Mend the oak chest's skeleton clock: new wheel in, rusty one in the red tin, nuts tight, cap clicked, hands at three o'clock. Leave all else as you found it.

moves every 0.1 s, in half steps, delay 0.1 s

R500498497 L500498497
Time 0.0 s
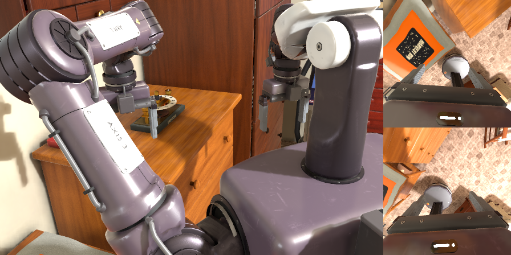C527 R556615475499600500593500536110e617545430 L460602435500600500593500536110e455533357

hold
R504498499
R510494499501504501500
R517490501501506501500
R521488502501506504500
R527486502501508504500e519498488
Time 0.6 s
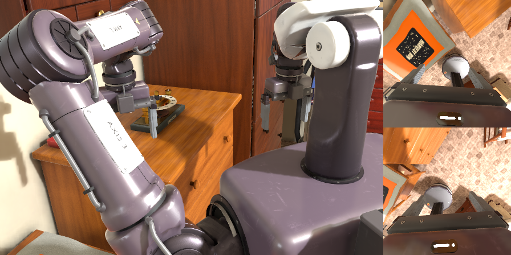C527 R558614476499600501594501534110e619545430 L460602435500600500593500536110e455533357

R532486503501510504500e520494484
R537484501503512506500e526498481
R541482503501512507500e532502481
R545480502500514508500e535504479
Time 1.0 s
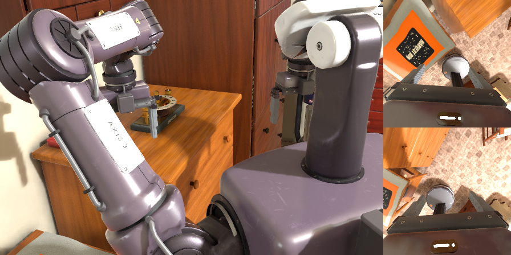C527 R565612477495600502596504527110e625544426 L460602435500600500593500536110e455533357

R548482499501516510500e539506475
R550484495500516511500e543510473
R550484492499516514500e545514472
R548488490498516515500e548518469 L500500497
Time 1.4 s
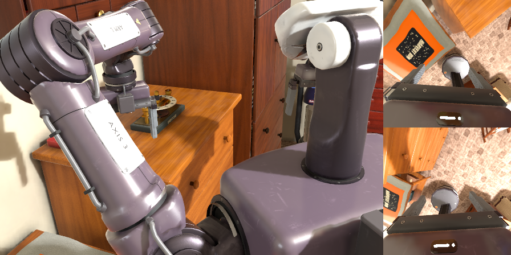C527 R575608477487599503598512516110e635546420 L460602435500600500593500536110e455533357

R546492487498516518500e549524471
R543494485496514520500e549530471
R537498482495512521500e548538472
R529502478494512522500e548544475
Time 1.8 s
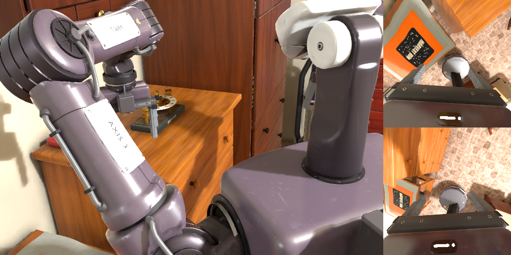C527 R586606475474596503596526504110e647552412 L460602435500600500593500536110e455533358

R521506475493510525500e546550476
R511510474492506527500e543556479
R501512472491504528500e537562484
R490514471491502528500e533568491
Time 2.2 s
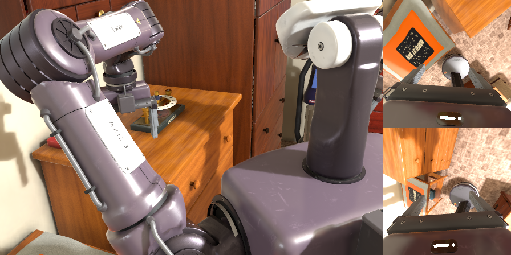C527 R591608471456590501590544496110e658564407 L460602435500600500593500536110e455533358

R481514471491498528500e526568498
R474514472492494527500e518564502
R468514475492492524500e512560508
R464514479492492521500e505554514
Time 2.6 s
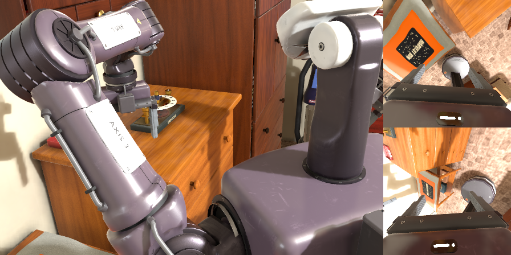C527 R587611465438578494578562493110e664580406 L460602435500600500593500536110e455533358

R464516482492492518500e501546516
R462516483495490515500e496542520
R461516484497490511500e492540524
R459518486497490508500e491540528
